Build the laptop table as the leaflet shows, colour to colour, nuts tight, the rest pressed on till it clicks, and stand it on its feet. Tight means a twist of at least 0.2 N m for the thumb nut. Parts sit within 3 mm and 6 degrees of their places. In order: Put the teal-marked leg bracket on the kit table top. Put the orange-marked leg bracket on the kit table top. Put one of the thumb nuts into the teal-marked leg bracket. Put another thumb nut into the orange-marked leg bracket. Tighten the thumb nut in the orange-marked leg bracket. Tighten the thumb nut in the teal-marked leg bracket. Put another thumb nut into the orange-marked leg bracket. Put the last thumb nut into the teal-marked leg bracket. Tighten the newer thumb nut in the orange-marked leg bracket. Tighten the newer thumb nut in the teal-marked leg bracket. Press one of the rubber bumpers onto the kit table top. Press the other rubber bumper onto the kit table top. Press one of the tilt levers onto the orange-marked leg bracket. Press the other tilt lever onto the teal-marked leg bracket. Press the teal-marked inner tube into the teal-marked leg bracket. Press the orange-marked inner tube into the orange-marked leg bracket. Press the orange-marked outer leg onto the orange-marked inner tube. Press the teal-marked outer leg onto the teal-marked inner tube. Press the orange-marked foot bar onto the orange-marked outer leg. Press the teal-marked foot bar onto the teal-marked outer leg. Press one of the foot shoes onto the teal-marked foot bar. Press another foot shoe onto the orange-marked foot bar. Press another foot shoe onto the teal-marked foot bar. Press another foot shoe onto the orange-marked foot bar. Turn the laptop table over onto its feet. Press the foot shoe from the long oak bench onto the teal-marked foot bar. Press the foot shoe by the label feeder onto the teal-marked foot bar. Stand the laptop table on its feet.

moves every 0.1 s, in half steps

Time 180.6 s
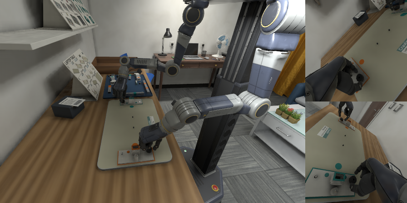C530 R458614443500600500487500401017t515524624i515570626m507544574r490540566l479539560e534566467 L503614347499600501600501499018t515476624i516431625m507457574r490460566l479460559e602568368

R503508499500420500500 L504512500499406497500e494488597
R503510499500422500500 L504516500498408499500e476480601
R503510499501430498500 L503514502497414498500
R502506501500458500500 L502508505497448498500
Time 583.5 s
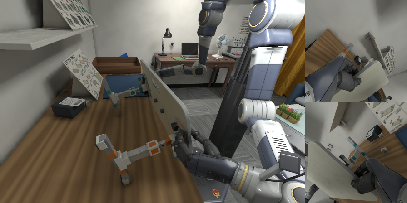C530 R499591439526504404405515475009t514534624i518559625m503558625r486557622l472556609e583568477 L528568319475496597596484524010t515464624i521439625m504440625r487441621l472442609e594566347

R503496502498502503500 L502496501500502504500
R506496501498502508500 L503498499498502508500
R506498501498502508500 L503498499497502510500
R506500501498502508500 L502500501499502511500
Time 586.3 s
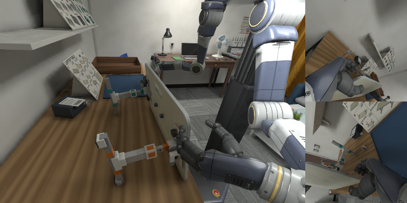C530 R503592465524506403411541481048t515515624i521578625m504579625r488579622l472582610e582567487 L529553308479498598595478520049t515485625i521422625m504421625r487421622l472419609e594560333

R483484523515498444500 L484400500505500466500e499474456
R472486505515500444500 L479402500505500462500e503462440
R462490486517500445500 L474410502506500456500e508448427
R455492470517500445500 L469424499507500451500e512430417
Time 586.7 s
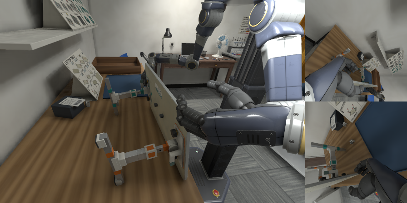C530 R497588468528508404441580489048t515515624i521578625m504579625r488579622l472582610e575563501 L523529308479501598583447519049t515485625i521422625m504421625r487421622l472419609e595552320

R447496452516502442500 L462452499508500445500e514414416
R442502436516502442500 L459484500508498440500e507410426
R436506421517502445500 L457522499506498439500e494420442
R435510411516502447500 L459558500507500442500e484430455
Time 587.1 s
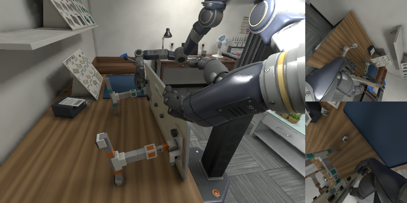C530 R485588457531507405476597499048t515515624i521578625m504579625r488579622l472582610e552553508 L515524308480505598556418516049t515485625i521422625m504421625r487421622l472419609e596533304

R442514411515502453500 L464588498506500448500e473450471
R453512417512502461500 L471608498504498452500e459478487
R477508426507500474500 L479616500503498458500e453498499
R499506440504500489500 L487618502502500464500e449508506
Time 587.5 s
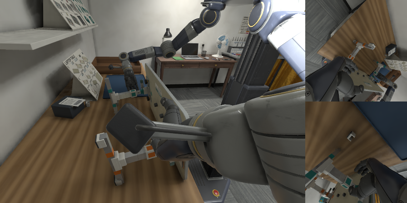C530 R473591435533506406512599510048t515515624i521578625m504579625r488579622l472582610e529543496 L506549307483508598515402511049t515485625i521422625m504421625r487421622l472419609e588526300

R507502467 L493618505501500469500e447510509
L494616506502500471500
L495610504500500475500
L495604504501500478500
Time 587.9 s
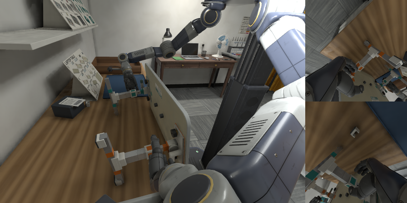C530 R474592431532506406513599511048t515515624i521578625m504579625r488579622l472582610e529543494 L505572308485509598495400508049t515485625i521422625m504421625r487421622l472419609e575529303

L498590508499500481500
L499570513499500486500
L499540522
L500512530
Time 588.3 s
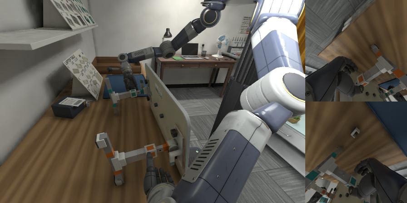C530 R473592431532506406513599511048t515515624i521578625m504579625r488579622l472582610e529543494 L504591310487510599483402508049t515485625i521422625m504421625r487421622l472419609e564531308

L500498521498498499500
hold
L503498504500500500500
hold
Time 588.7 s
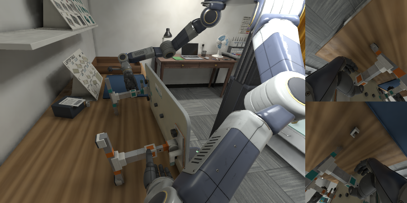C530 R474592431532506406513599511048t515515624i521578625m504579625r488579622l472582610e529543494 L503591313486511598482402508049t515485625i521422625m504421625r487421622l472419609e567533308

hold
hold
hold
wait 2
R505498503
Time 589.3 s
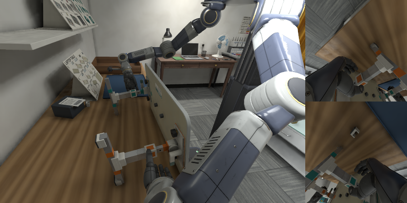C530 R473592431532506406513599511048t515515624i521578625m504579625r488579622l472582610e529543494 L504591313486510598482402508049t515485625i521422625m504421625r487421622l472419609e567533308

hold
hold
hold
R507500488 L502498517
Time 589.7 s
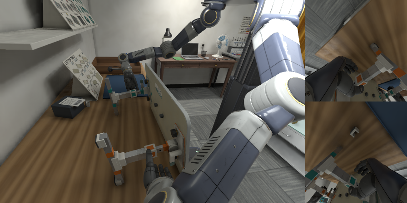C530 R474592431532506406513599511048t515515624i521578625m504579625r488579622l472582610e529544495 L503591313486511598482402508049t515485625i521422625m504421625r487421622l472419609e567533308

R512500475 L500500532e519508499
R514500471 L499500534
R512500475 L501500528
R511500481498500499500 L501500523
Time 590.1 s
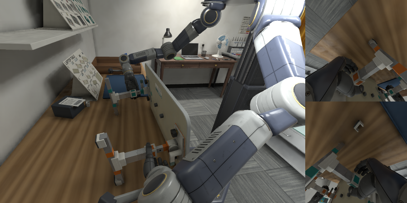C530 R476592424533506406513599511048t515515624i521578625m504579625r488579622l472582610e531545493 L503592320486510598482402508049t515485625i521422625m504421625r487421622l472419609e571535308

R507500488 L500500516
R503500495 L501500510
L502498505
R503498502
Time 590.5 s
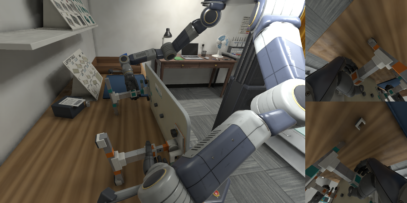C530 R477592423533505406513599510048t515515624i521578625m504579625r488579622l472582610e531546492 L503592321486511598482402508049t515485625i521422625m504421625r487421622l472419609e572536309

Rt500504501i500496500m500496500r500496500l500497500 Lt500494500i500504500m500504500r500504500l500503500
Rt500505501i500495500m500495500r500495500 Lt500493500i500505500m500505500r500505500l500504500
Rt500505500i500495500m500495500r500495500l500496500 Lt500493500m500505500r500505500l500504500
Rt500505500i500495500m500495500r500495500l500496500 Lt500495500i500504500m500505500r500505500l500504500
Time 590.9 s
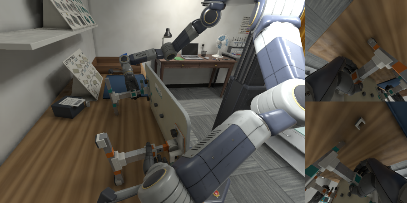C530 R477592423533505406513599510038t515520624i521573625m504574625r488574622l472578610e531546492 L503592321486510598482402508037t515478625i521426625m504426625r487426622l472423609e572536309

Rt500504500i500495500m500495500r500495500l500496500 Lt500495500i500504500m500505500r500505500l500504500
Rt500499500i500495500m500495500r500495500l500496500 Lt500495500i500504500m500505500r500505500l500504500
Ri500495500m500495500r500495500l501496500 Lt500498500i500499500m501500500r500505500l500504500
Ri500497500m500495500r500495500l501496500 Lt501488497i500506499m500504499l500505500
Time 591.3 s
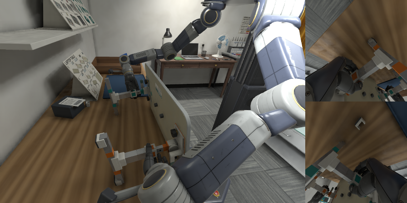C530 R477592423533505406513599510033t515519625i521568626m504568626r488567622l472572610e531546492 L503592321486510598482402508033t515476625i521428625m504428626r487432622l472428609e572536309

Rt501508499i500497499m500499499r500495500l500492500 Lt502476492i500512497m500507497l500504500
Rt502521495i500491497m501496498 Lt503468487i500518495m500510496
Rt503531491i499485495m501493497 Lt503470488m501511496
Rt503532490i499483495m501491497 Lt503470489i499518495m501512497r500502500l500502500
Rt502532489i499482494m500490496r500498500l500499500
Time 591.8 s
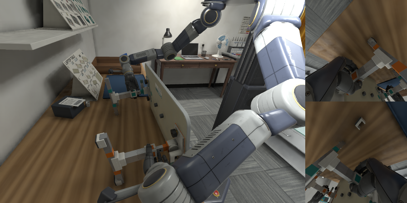C530 R477592423532505406513599510029t515524624i521568625m504568625r487564622l472565610e531546492 L503592322486510598482402508030t515473624i521429625m504428625r487433622l473432609e572536309

R502496501i500481494m500489496 L502494501r501505498
R502490501 L502490501
R501484503 L502484501
R501480503499500502500t503530490r501495498 L502478501
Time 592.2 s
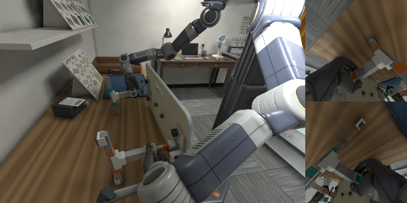C530 R477591423532506406513599510029t514525624i522568625m504569625r487564622l472565610e531546493 L503590321486511598482402508030t514472624i521429625m504428626r488433621l473433609e573536308

R501476503498500508500 L502476501499500506500
R502472501498500512500 L502474501497500514500
R499472502496500516500t506530490m500487496r500493497e507500516 L502472501495498518500
R497474501494500519500 L502472501497498519500t507471489m500513495r500505499
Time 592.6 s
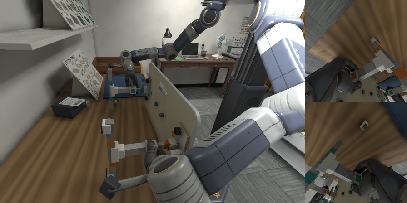C530 R476586422532507406504600509029t512525624i522568625m504570626r488565622l472565610e533547496 L502586321485512598492401511030t512472624i521429625m505427626r488432622l473433609e579537308

R497474501493500521500 L500474500496500520500
R496474500493498521500 L498474499495500522500
R496474500494498524500t508530490r501493497 L500474500495498522500
R497474501493500526500 L500474500494498524500t509471489r500507498e528508504
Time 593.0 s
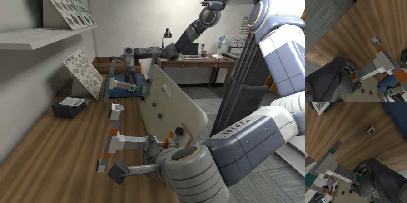C530 R474581422531508405482598503029t511524624i522567625m504570626r487566622l472565610e537549498 L501581321482514597512402516030t511472624i521429625m505426626r487430622l473433609e585540309

R497474501493500526500t510530489 L500474500494498527500e528508504
R497476501493500526500 L502476501493498528500t512471489
R497480501492498527500t513531489i498483494r501492497 L502478501493498528500
R497482501492498527500 L502480501493500528500
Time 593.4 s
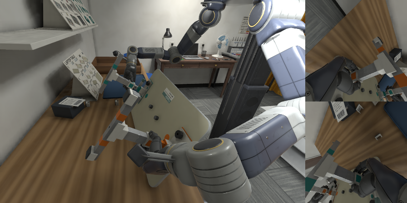C530 R473577421530510405460592497029t510524624i521566625m504570626r488567622l472565610e543553499 L501576320477515596535409522030t510473624i521430625m505426626r487429622l473433609e593543312

R497484501491500529500 L502484501493500528500t514470489i499516496m499515496r501508498
R497488501491500529500t515531489r500493498 L502486501492498530500
R497492501491498529500e519510499 L502490501492498530500t515470489
R497494501491498529500e518510496 L502494501492498530500
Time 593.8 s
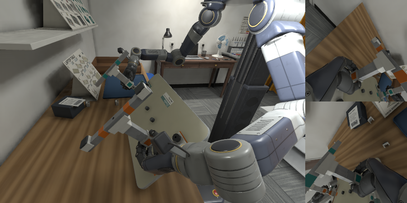C530 R472575420529510405439578490029t512524624i521567625m504570626r487566622l472565610e548556498 L500575320473515595556422528030t512473624i521429625m504427626r488431622l473433609e598549318

R499498502491500529500 L502498501492498530500
R499502502490500531500 L502502501492498530500
R497506501491500532500 L503504502492500530500e508520527
R497510501492500530500 L503508502491500529500
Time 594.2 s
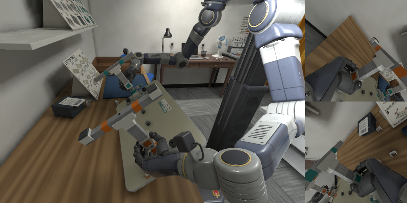C530 R470577420526510404421559484029t514524624i521568625m504569626r487565621l472565610e554560495 L500577320469514594573441534030t514473624i521429625m503427626r488432621l473433609e600555325

R500512500491500529500 L503512502491498529500
R500514500491500529500 L503514502492498530500
R502518501491498529500 L503516502493498528500t511470488i499518495m501513496
R501520503492498527500 L503520502492498527500
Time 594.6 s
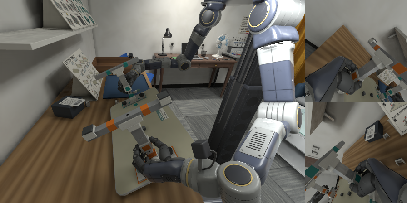C530 R470581420525509404410538480029t516524624i521568625m504569626r487563621l472565610e558563491 L500581319464513592584462538030t516473624i520429625m504428626r488433621l473433609e600559332

R499520502493500526500 L503520502492498527500
R500520500493500526500 L503520502493498526500
R502522501491500525500 L505522503494500524500
R503522502492500523500 L505522503493500521500e488500500
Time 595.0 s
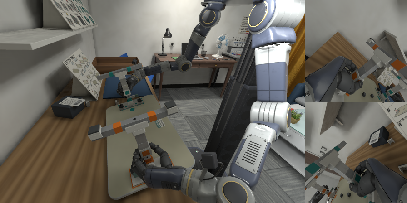C530 R469587419524508403404518478029t517524624i521568625m504568626r488562621l472565610e558564488 L500587319461511592590482540029t518473624i520429625m504429626r488435621l473433609e598562336

R502520501493500521500i500480494m500489496 L503520502493498521500e488498498
R502518501494500519500 L503518502494498519500t507470489r500502500e486500497
R501518503495498518500t505531489r500499500 L504518505495500518500
R502516501497498514500 L504514505497500514500t505470489i501519495
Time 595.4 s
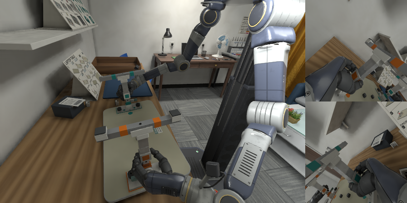C530 R468593419524507403403503476028t519524624i521568626m503568625r487561621l472565610e554563485 L500592319460509591591497541029t519473624i520429625m504429626r488436621l473433609e595561336

R502506501498500508500 L503506504498498508500
hold
R505494503 L503494502500500500500
Rt504530489m501489496r500498500 Lt504470489r500502500
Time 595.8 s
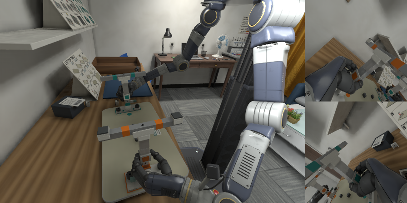C530 R468593419523507403403500477028t518524624i521568626m503568625r487561621l472565610e553562484 L500593319459509591591499541029t518473624i521429625m504429626r488436621l473433609e594561336

hold
hold
L503494504r500501500
hold
hold
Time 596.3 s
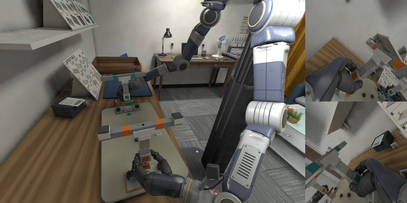C530 R468593419523507403403501477029t517524624i521568626m503568625r487561621l472565610e553562484 L500593319459509591591499541029t517473624i521429625m504429626r487435622l473433609e594561336

R503498502498500503500t503531489 L503500502500500504500
R503502502497500505500 L503504502499500506500t503470489
R503504502499500506500 L503506504500500504500
R503504502499500506500 L503506504500498504500
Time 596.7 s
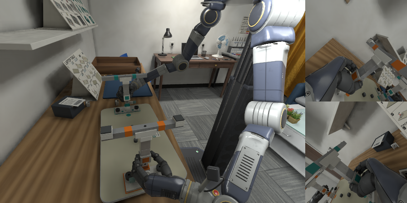C530 R469595419523507403403497477029t516524624i521568626m503568625r487561621l472565610e552562484 L500595319459508591591502541029t516473624i521429625m504429626r487435622l473433609e592561335

R503504502 L503506502497500505500
R503506502498500503500 L503506502498500503500
R503506502 L503506502501500503500
R503506502499500502500t502523493i499485495m501492497 L503508504500500504500t503477492i500514496m500509497r500501500
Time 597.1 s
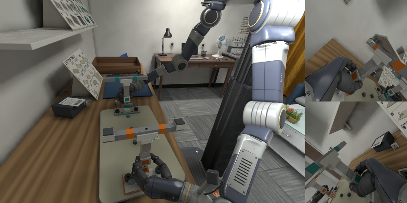C530 R469597419523507403403495477029t516524624i521568626m503568625r487561621l472565610e550561483 L500597319459508591591505541029t516473624i521429625m504429626r487435622l473433609e590561334

R503502502t501508498i500495499m500497499r500499500 L503504504t501492498i500505499m500503499r500501500
Rt500499500i500501500m500501500r500501500l500501500 Lt500501500i500499500m500499500r500499500l500499500
Rt500498500i501502500m500502500r500503500l500503500 Lt499502500i500498500m500498500r500497500l500497500
Rt500497500i500503500m500503500r500504500l500504500 Lt499503500i500497500m500497500r500496500l500496500
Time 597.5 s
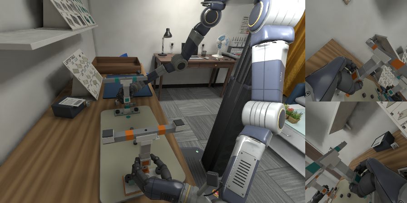C530 R469598419523507403403494477033t516522624i521570626m503570626r487562621l472566610e549561482 L500598319458507591591506541033t517475624i521427626m503427626r487434622l473432609e589560333

R503500502t500497500i500504500m500504500r500505500l500505500 Lt500504500i500497500m500496500r500495500l500495500
Rt499491500i500511500m500510500r500515500l500513500 Lt499511500i500491500m501491500r501490500l500488500
Rt499493500i500508500m500508500r500517500l501513500 Lt499509500i500493500m501494500r501490500
Rt499496500i500504500m501505500r501516500 Li500498500m500498500r501487499
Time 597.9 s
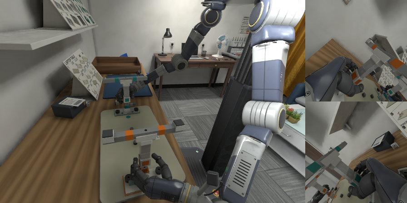C530 R469597419523507403403494477049t515514624i521580626m503579626r487576621l472579610e549561482 L500598320458507591591506541050t516484624i521419626m504419626r488425622l473420610e589560333

Rr501505500l500503499 Lr500494500
R502498505r501500500 L504498497r500499500
R496496528 L513496477
R490494551 L522492455
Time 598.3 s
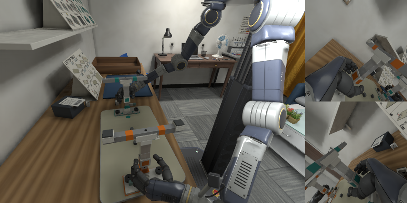C530 R468597422523507403403494477051t515514624i521579626m504580626r488581621l472581609e549561483 L501598317458507591591506541051t515486624i521420626m504420626r488420622l473418609e588560332

R487488561r500499500 L524486445
R488482559 L523480446
R487476557e486486529 L520476447
R487474552 L518474451
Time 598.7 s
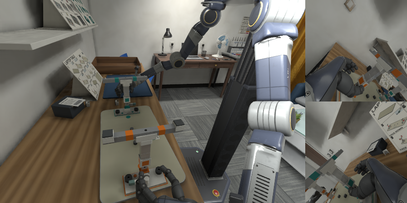C530 R465594434523507403403494477051t515514624i521579626m504580626r488580621l472582609e546558488 L506595305458507591591506541051t515486624i521420626m504420626r488420622l473418609e585554323

R493482533 L511480472
hold
R502496501
hold
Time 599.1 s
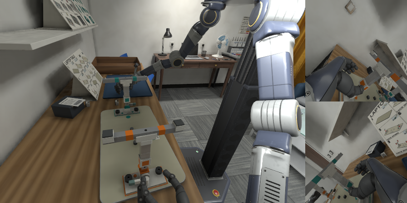C530 R464592439523507403403494477051t515514624i521579626m504580626r488580621l472582609e545557490 L507592301458508591591506541051t515486624i521420626m504420626r488420622l473418609e584552321

hold
Rt500498501i499504501m500495498r500499500
Rt500490501i498512501m500479487r500487496l501493500
Rt500481500i496517500m501467468r501469479l504476494
